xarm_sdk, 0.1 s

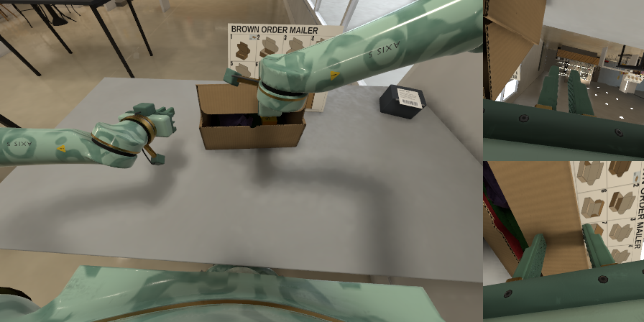R 578 -35 213, 80 7 -60, 60 5 80, 49. L 544 242 163, 93 -3 -37, 3 100 0, 14. Base. Head 3 56. Camera 173 4 475, 56 3 -83, 5 -100 0
right.set_servo_cartesian([577.5, -34.6, 212.8, 126.9, -0.4, 94.9])
right.set_gripper_position(381)
left.set_servo_cartesian([544.4, 242.0, 163.4, -179.8, 68.1, 178.6])
left.set_gripper_position(107)
base.move(0.0, 0.0, 0.0)
head.move(3.0, 56.1)

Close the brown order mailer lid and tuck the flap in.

right.set_servo_cartesian([576.0, -34.5, 204.5, 126.8, -0.4, 94.8])
right.set_gripper_position(378)
left.set_servo_cartesian([559.3, 253.9, 174.5, -179.6, 60.0, 178.8])
left.set_gripper_position(96)
base.move(-0.2, 0.0, 0.0)
